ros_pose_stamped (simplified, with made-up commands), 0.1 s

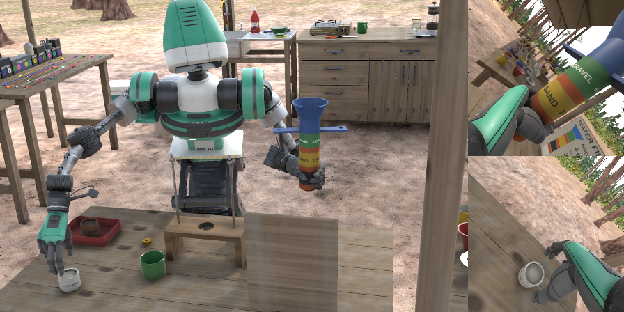R 737 -323 91, -1 0 -100, 100 0 -1, 80, tips 15 -1 125, 24 94 125, 6 94 125, -10 40 66, -21 39 60. L 582 379 264, 100 0 0, 0 -100 0, 15, tips 16 -26 122, 21 -62 124, 4 -51 124, -12 -56 120, -27 -69 108. Base. Camera 2027 298 921, -92 -9 -37, -7 100 -6
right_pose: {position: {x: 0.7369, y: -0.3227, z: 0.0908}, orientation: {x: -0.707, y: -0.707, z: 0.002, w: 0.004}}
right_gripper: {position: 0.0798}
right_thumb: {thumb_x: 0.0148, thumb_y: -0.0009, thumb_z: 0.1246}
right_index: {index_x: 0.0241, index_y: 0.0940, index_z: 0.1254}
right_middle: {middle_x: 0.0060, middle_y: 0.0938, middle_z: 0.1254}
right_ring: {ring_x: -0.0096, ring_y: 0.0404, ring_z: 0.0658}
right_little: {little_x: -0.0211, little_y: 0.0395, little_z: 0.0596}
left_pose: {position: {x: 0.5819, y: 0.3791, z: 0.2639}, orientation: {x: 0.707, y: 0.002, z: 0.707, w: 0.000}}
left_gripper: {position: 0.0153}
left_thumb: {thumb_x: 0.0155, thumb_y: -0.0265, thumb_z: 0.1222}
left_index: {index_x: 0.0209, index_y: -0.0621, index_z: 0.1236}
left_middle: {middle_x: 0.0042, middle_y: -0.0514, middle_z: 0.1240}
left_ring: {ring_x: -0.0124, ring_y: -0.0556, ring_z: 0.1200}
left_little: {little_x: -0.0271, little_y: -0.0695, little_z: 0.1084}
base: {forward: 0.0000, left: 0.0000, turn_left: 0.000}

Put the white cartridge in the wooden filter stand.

right_pose: {position: {x: 0.7365, y: -0.3207, z: 0.0736}, orientation: {x: -0.707, y: -0.707, z: 0.002, w: 0.004}}
right_gripper: {position: 0.0729}
right_thumb: {thumb_x: 0.0147, thumb_y: 0.0030, thumb_z: 0.1246}
right_index: {index_x: 0.0241, index_y: 0.0892, index_z: 0.1254}
right_middle: {middle_x: 0.0060, middle_y: 0.0890, middle_z: 0.1254}
right_ring: {ring_x: -0.0097, ring_y: 0.0404, ring_z: 0.0660}
right_little: {little_x: -0.0209, little_y: 0.0387, little_z: 0.0588}
left_pose: {position: {x: 0.5815, y: 0.3788, z: 0.2650}, orientation: {x: 0.709, y: 0.002, z: 0.705, w: 0.000}}
left_gripper: {position: 0.0000}
left_thumb: {thumb_x: 0.0177, thumb_y: -0.0513, thumb_z: 0.1152}
left_index: {index_x: 0.0214, index_y: -0.0536, index_z: 0.1216}
left_middle: {middle_x: 0.0043, middle_y: -0.0498, middle_z: 0.1234}
left_ring: {ring_x: -0.0116, ring_y: -0.0529, ring_z: 0.1194}
left_little: {little_x: -0.0262, little_y: -0.0676, little_z: 0.1084}
base: {forward: -0.0001, left: 0.0002, turn_left: 0.000}
